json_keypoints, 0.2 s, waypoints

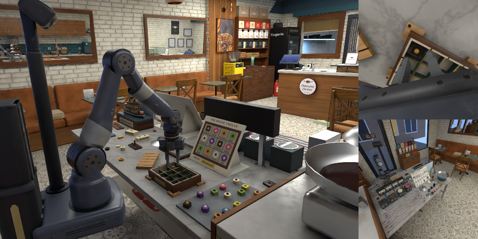R 439 101 56, 1 0 -100, 84 -54 1, 36. Base. Camera 19 -913 561, 40 88 -26, 91 -42 -3
{"arm": {"points": [437.8, 100.9, 176.2, 414.9, 116.0, 56.1, 462.2, 85.3, 56.4]}, "base": [0.0, 0.0, 0.000]}

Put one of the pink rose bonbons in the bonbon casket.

{"arm": {"points": [482.1, 10.8, 199.1, 464.2, 31.9, 79.0, 501.2, -10.6, 79.3]}, "base": [0.3, -0.5, 0.000]}
